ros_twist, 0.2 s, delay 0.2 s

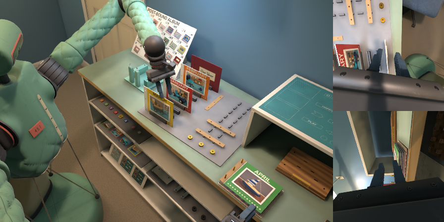R 1020 -179 869, 59 81 0, 13 -10 -99, 22. L 636 214 1013, 28 -23 -93, -74 -67 -6, 31. Base. Camera 822 -704 1758, -14 73 -67, 98 20 1

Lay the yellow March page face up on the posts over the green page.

right_twist: {linear: {x: 0.000, y: 0.002, z: 0.001}, angular: {x: 0.00, y: 0.00, z: 0.00}}
right_gripper: {position: 0.022}
left_twist: {linear: {x: -0.126, y: 0.089, z: 0.004}, angular: {x: -0.17, y: -0.05, z: 0.51}}
left_gripper: {position: 0.031}
cmd_vel: {linear: {x: 0.000, y: 0.000}, angular: {z: 0.00}}
